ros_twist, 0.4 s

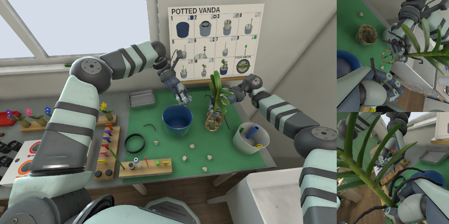R 469 -66 1046, -96 20 -19, 25 92 -31, 0, tips 10 34 104, 15 39 104, 5 38 53, -9 37 47. L 462 41 1089, -90 -44 2, -24 52 82, 0, tips 13 -45 102, 22 -40 102, 4 -38 100, -8 -35 52. Base. Head 15 51. Camera 130 19 1446, 60 16 -78, 25 -97 0

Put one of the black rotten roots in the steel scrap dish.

right_twist: {linear: {x: 0.000, y: 0.000, z: 0.000}, angular: {x: 0.00, y: 0.00, z: 0.00}}
right_gripper: {position: 0.000}
right_thumb: {thumb_x: 0.000, thumb_y: 0.000, thumb_z: 0.000}
right_index: {index_x: 0.000, index_y: 0.000, index_z: 0.000}
right_middle: {middle_x: 0.000, middle_y: 0.000, middle_z: 0.000}
right_ring: {ring_x: 0.000, ring_y: 0.000, ring_z: 0.000}
left_twist: {linear: {x: 0.091, y: 0.158, z: -0.110}, angular: {x: 0.42, y: -0.54, z: 0.04}}
left_gripper: {position: 0.000}
left_thumb: {thumb_x: 0.000, thumb_y: 0.000, thumb_z: 0.000}
left_index: {index_x: 0.000, index_y: 0.000, index_z: 0.000}
left_middle: {middle_x: 0.000, middle_y: 0.000, middle_z: 0.000}
left_ring: {ring_x: 0.000, ring_y: 0.000, ring_z: -0.003}
cmd_vel: {linear: {x: 0.000, y: 0.000}, angular: {z: 0.000}}
head: {pan: 0.00, tilt: 0.00}
